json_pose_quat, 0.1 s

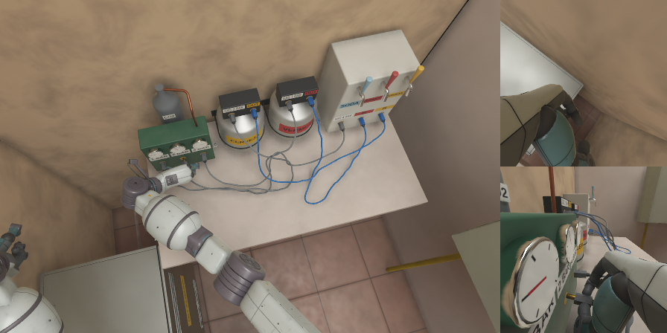R 876 -278 59, 35 -44 -83, -56 -81 19, 5, tips 24 38 134, 28 70 134, 9 56 78. L 896 231 301, 68 -44 -58, 28 -58 76, 16, tips 24 -32 133, 25 -84 135, 9 -54 93. Base. Camera 363 -176 1243, 29 -23 -93, -63 -78 0
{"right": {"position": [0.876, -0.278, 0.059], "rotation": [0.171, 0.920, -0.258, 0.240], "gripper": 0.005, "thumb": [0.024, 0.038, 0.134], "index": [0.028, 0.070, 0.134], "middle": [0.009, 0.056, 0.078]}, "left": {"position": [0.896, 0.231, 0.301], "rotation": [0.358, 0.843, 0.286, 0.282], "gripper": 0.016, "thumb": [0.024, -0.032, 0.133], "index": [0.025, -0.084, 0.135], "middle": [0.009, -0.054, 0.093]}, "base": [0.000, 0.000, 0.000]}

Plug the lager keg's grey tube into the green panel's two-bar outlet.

{"right": {"position": [0.882, -0.280, 0.061], "rotation": [0.163, 0.920, -0.254, 0.250], "gripper": 0.000, "thumb": [0.028, 0.054, 0.126], "index": [0.029, 0.058, 0.128]}, "left": {"position": [0.896, 0.231, 0.304], "rotation": [0.358, 0.843, 0.286, 0.283]}}
